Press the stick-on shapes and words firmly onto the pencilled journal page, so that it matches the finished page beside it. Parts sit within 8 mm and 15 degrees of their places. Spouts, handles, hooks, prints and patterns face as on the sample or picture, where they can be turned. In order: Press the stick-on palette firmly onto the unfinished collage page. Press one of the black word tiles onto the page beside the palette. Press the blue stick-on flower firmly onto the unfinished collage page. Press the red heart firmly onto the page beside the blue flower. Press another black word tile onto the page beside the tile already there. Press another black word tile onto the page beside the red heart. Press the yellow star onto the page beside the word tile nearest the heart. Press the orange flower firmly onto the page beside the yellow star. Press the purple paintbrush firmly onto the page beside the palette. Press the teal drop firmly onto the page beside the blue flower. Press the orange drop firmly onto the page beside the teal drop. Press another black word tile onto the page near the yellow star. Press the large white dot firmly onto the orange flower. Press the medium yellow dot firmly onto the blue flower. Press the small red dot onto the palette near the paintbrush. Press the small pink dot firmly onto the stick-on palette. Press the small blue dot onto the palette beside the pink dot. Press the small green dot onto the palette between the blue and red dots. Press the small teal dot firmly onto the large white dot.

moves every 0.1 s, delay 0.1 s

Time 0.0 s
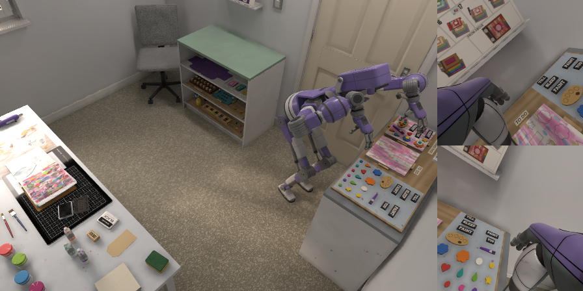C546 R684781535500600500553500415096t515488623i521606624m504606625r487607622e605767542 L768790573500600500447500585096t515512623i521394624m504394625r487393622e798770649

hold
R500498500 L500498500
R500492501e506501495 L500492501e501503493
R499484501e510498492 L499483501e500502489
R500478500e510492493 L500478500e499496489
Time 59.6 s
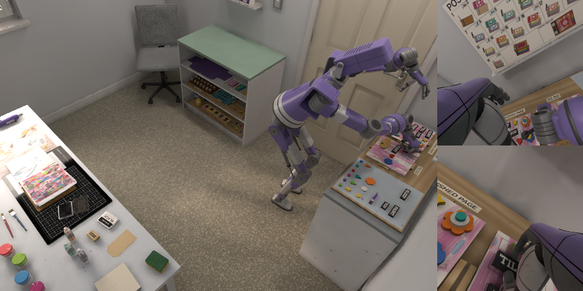C546 R791849580496600504566506425014t517527607i517566608m506545563r490543556e709789564 L772761606500600500415500553096t515512623i521394624m504394625r487393622e768758677

R501504500500501500500
R501508500500502500500
R501508500500502500500
R500506499t500505498i501494498
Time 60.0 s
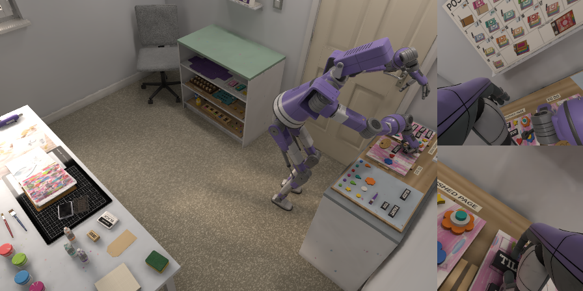C546 R791851580496600504565506424014t517527607i517566608m506545563r490543556e709790565 L772761606500600500415500553096t515512623i521394624m504394625r487393622e768758677

R500504500t500502499i500498499
Rt500499500i500501500
Rt500498500
Rt500497500i500502500
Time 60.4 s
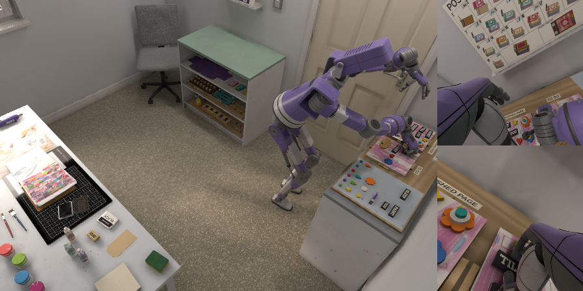C546 R792852580496600504565506424015t517526607i517567608m506545563r490543556e709790566 L772761606500600500415500553096t515512623i521394624m504394625r487393622e768758677

R500500500t500497500i500503500
Rt499497500i499503500
Rt499497500
R500499500i500501500
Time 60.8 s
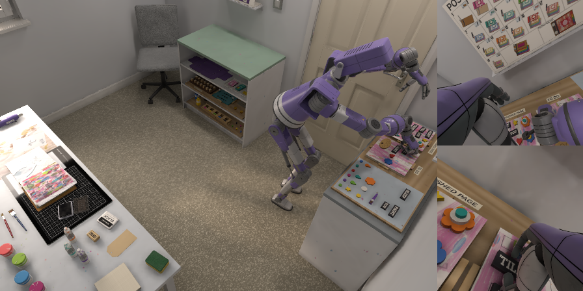C546 R792852580496600504565506424019t517523606i517570608m506545563r490543556e709790566 L772761606500600500415500553096t515512623i521394624m504394625r487393622e768758677

R500495500t500498500
R500490499t500499500i500501500m500500501r500500501
R503492496498500498500t501501500m500499505r500499505
R505497493496500496500m500499506
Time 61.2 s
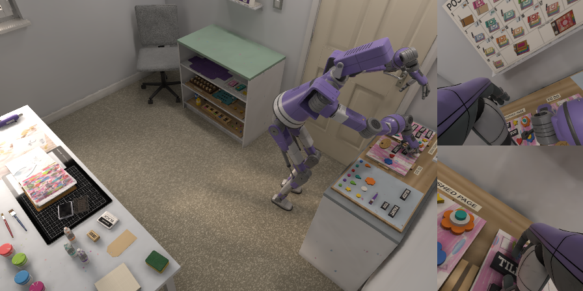C546 R792850580497600504565505424022t516521606i517571608m506545563r490543556e709789565 L772761606500600500415500553096t515512623i521394624m504394625r487393622e768758677

R504503494496500497500m500500506r500499505
R502506497t500501500m500500506r500499505
R501508500m500499505r500499504
R500507500r500499503
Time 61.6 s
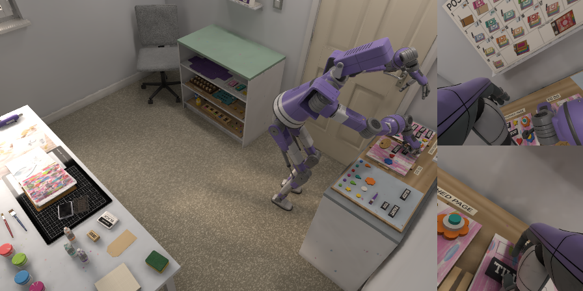C546 R793851578500600500565500424020t517523606i517571608m506544572r490541564e709790566 L772761606500600500415500553096t515512623i521394624m504394625r487393622e768758677

R500505500
hold
hold
R499496498
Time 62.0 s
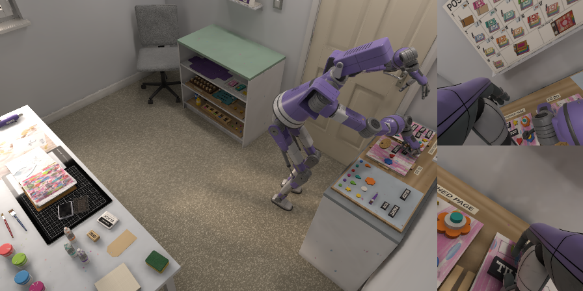C546 R793852578500600500565500424019t516523605i517571608m506543574r490540565e709790566 L771761606500600500415500553096t515512623i521394624m504394625r487393622e768758677

R497488495t501499502
R490481485t500499501e492493471
R480481472499499499500e485494455
R472487461e476497448
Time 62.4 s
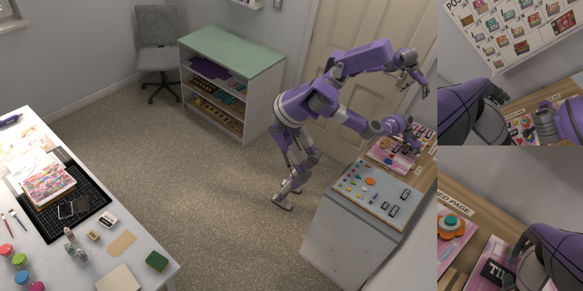C546 R789845572501600499565499424020t517522607i517571608m506543574r490540565e706788555 L772761606500600500415500553096t515512623i521394624m504394625r487393622e768758677

R467494456499499499500m500500501e470500448
R467498455499498499500e466500452
R466500453e463500455
R467500455500499500500e463498461
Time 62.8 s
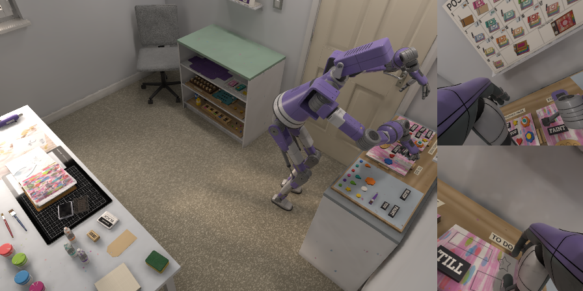C546 R775844553503600498567496426020t517522607i517571608m506543574r490540565e692788534 L772761606500600500415500553096t515512623i521394624m504394625r487393622e768758677

R466501455499499500500e461497465
R466500454499499500500e459495467
R467500454499499500500e458494471
R466500453499499500500e456494474
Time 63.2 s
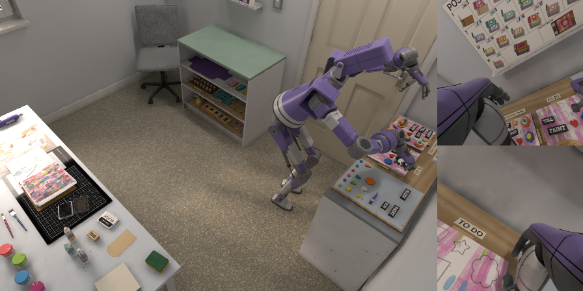C546 R761844534503600497568495427020t517522607i517571608m506543575r490540565e675786520 L772761606500600500415500553096t515512623i521394624m504394625r487393622e768758677

R466500454499499499500e455492477
R467501456e457492481
R467500454499499499500e457490484
R467500454
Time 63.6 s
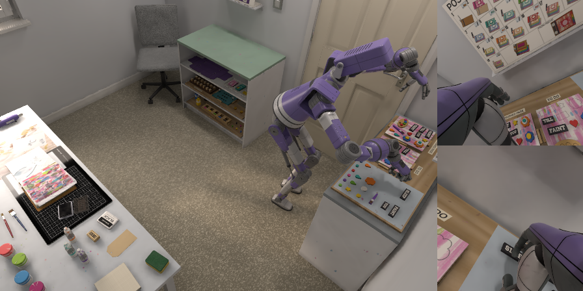C546 R747844514505600495569493428020t517522607i517571608m506543575r490540565e656783512 L772761606500600500415500553096t515512623i521394624m504394625r487393622e768758677

R467500455499499499500
R467501455499498499500
R467502454
R469507457499499499500e469491498
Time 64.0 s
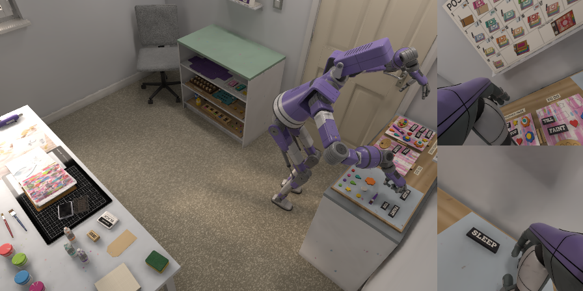C546 R733844495506600494570491429020t517522607i517571608m506543575r490540565e640779509 L772761606500600500415500553096t515512623i521394624m504394625r487393622e768758677

R474512465e478493499
R483516477499499500500
R493516490
R498511498
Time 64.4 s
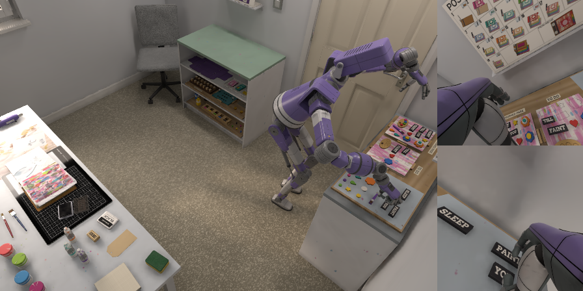C546 R726850484507600493571490431020t517522607i517571608m506543575r490540565e634778509 L772761606500600500415500553096t515512623i521394624m504394625r487393622e768758677

R500505500500500499500
hold
hold
R499506499
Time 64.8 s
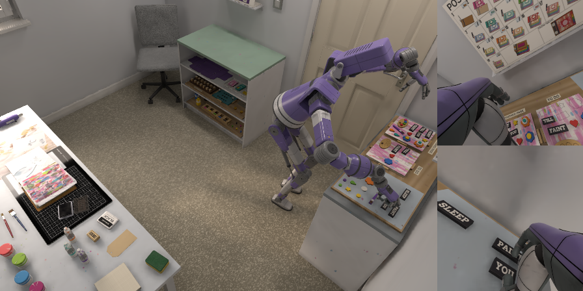C546 R726851484508599493571490431020t517522607i517571608m506543575r490540565e634779509 L772761606500600500415500553096t515512623i521394624m504394625r487393622e768758677

R499513499
R499515499
R500511499
R500508500
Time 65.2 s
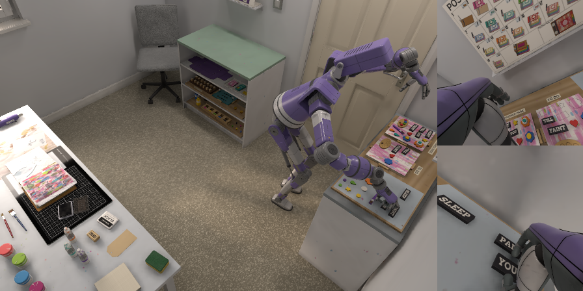C546 R725856484508599493571490431020t517522607i517571608m506543575r490540565e635781509 L772761606500600500415500553096t515512623i521394624m504394625r487393622e768758677

R500505500
hold
hold
Rt500503500i500497500
Rt501505500i501495500
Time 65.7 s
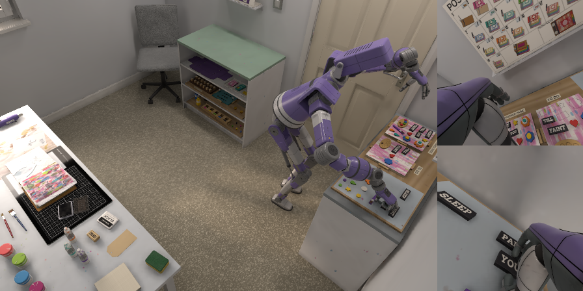C546 R725857484508599493571490431019t516523607i517570608m506543575r490540565e635782510 L772761606500600500415500553096t515512623i521394624m504394625r487393622e768758677

Ri501495500
hold
Rt500502500i499500500
Rt500501500
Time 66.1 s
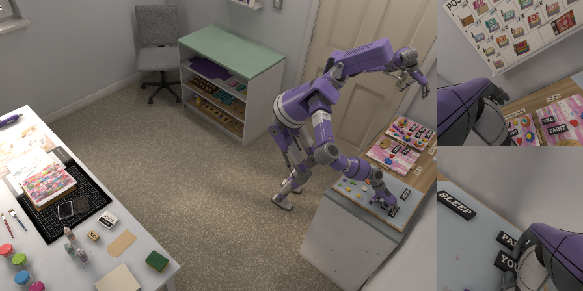C546 R725857484508599493571490431013t517527606i517567608m506543574r490540565e635782510 L772761606500600500415500553096t515512623i521394624m504394625r487393622e768758677

Rt500500499i501496498m500500499
Rt500502498i501493497m500500497r500500497
Rt501505498i502491496
Ri501492497m500500497r500500497
R500499501t501506498i502491497m500500497r500500497
R500493501i501491497m500500497
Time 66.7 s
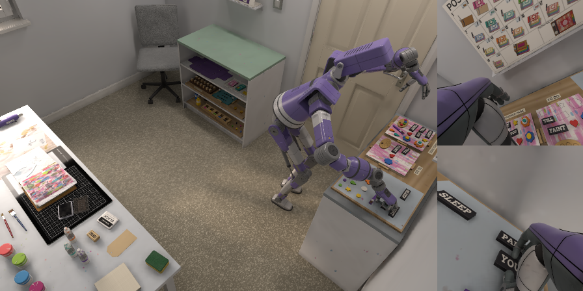C546 R725857484508599493571490431013t517527606i518566607m507543570r490540562e635782510 L772761606500600500415500553096t515512623i521394624m504394625r487393622e768758677

R501484502500500501500m500500497r500501497
R506473508m500500497r500501497
R513469519501499501500
R520475531502499502500m500500497r500501498e515493498
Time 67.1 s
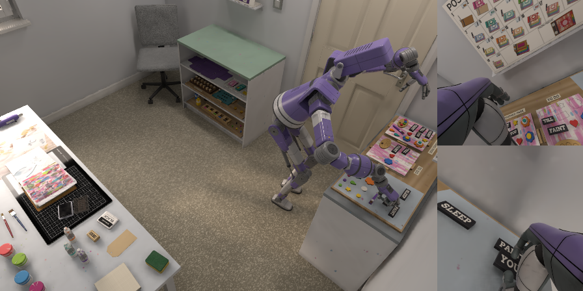C546 R729846490506600494572491431013t518527606i517566608m507543566r490541558e635779509 L772761606500600500415500553096t515512623i521394624m504394625r487393622e768758677

R527485541502499502500e525500500
R530494545501499502500e531505502
R531499548501498502500t499507497m500501498r500501499e535508504
R530500546501498502500
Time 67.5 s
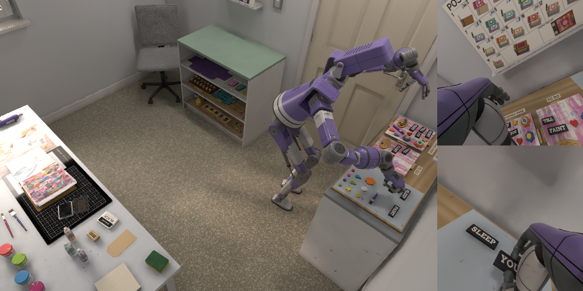C546 R741844509504600496573495432013t517527607i517566608m507544564r490543556e647780510 L772761606500600500415500553096t515512623i521394624m504394625r487393622e768758677

R531500547502499502500
R531500547502499502500
R530500548e541507514
R529500546501499501500e540505516
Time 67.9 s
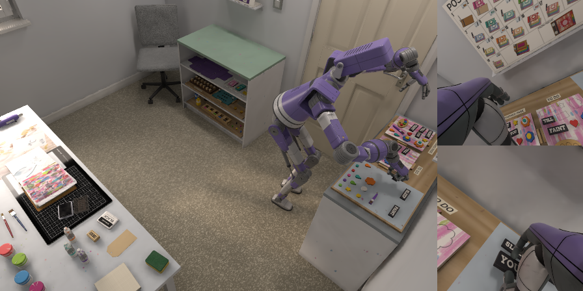C546 R754844529501600498574498433013t517527607i517566608m507544563r490543556e664784514 L772761606500600500415500553096t515512623i521394624m504394625r487393622e768758677

R531499547502498501500e542505520
R530500546502498502500e540506523
R530500546502499502500e540505527
R530501546501499501500e539504529
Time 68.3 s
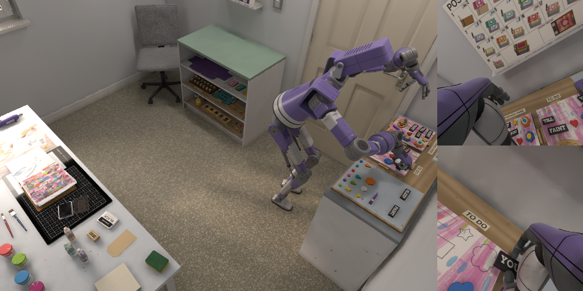C546 R766844548498600501576502435013t517527607i517566608m507544563r490543556e681786524 L772761606500600500415500553096t515512623i521394624m504394625r487393622e768758677

R530501546501499501500
R528504543501499501500
R524506537502499501500
R516511526502499501500
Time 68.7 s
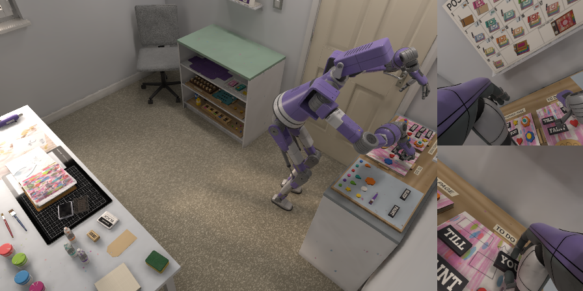C546 R777845564497600503577504436013t517527607i517566608m507544563r490543556e695788538 L772761606500600500415500553096t515512623i521394624m504394625r487393622e768758677

R508513513501499501500
R503510504
hold
hold
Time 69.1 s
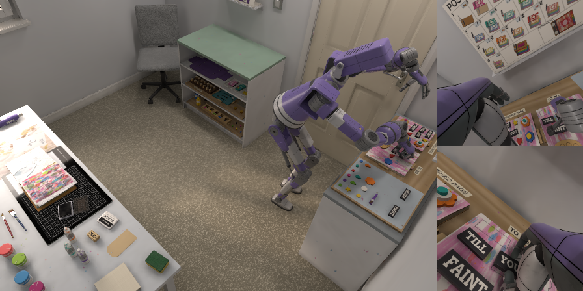C546 R779849568495600504577506436013t517527607i517566608m507544563r490543556e697790542 L772761606500600500415500553096t515512623i521394624m504394625r487393622e768758677

hold
R500504499
R499508498e500500500
R499508498
R500505499t500505498i501494498m500501500
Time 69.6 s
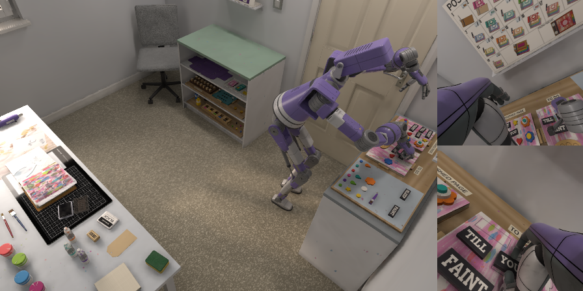C546 R779851567496600504577506437013t517527607i517566608m507544563r490543556e697790542 L772761606500600500415500553096t515512623i521394624m504394625r487393622e768758677

R500504500t500502499i500498499m500501500
Rt500499500i500501500m500499500
Rt500498500m500499500
Rt500497500i500502500
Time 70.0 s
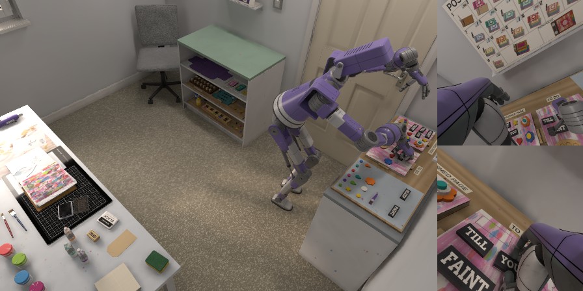C546 R778852567496600504577506436015t517526607i517567608m507544563r490543556e697791542 L772761606500600500415500553096t515512623i521394624m504394625r487393622e768758677

Rt500497500i500503500
Ri500504500m500500503r500499502
Rm500500506r500498506
R500499500m500499507r500497507
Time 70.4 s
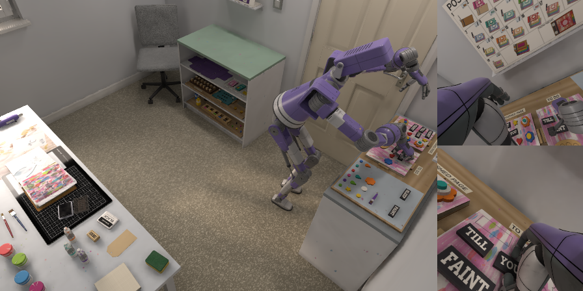C546 R779852567496600504577506436019t517523607i517570608m507544565r490542557e697791542 L772761606500600500415500553096t515512623i521394624m504394625r487393622e768758677

R500494500m500500506r500499506
R501490499m500500505r500500504
R504492498498501498500
R507497496496500496500m500500502
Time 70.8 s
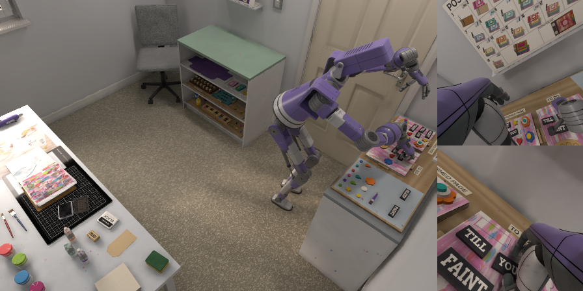C546 R779850567497600503577504436020t517523607i517571608m507543573r490541565e697790542 L772761606500600500415500553096t515512623i521394624m504394625r487393622e768758677

R507503497497500496500
R504506498
R501508500
R500507500
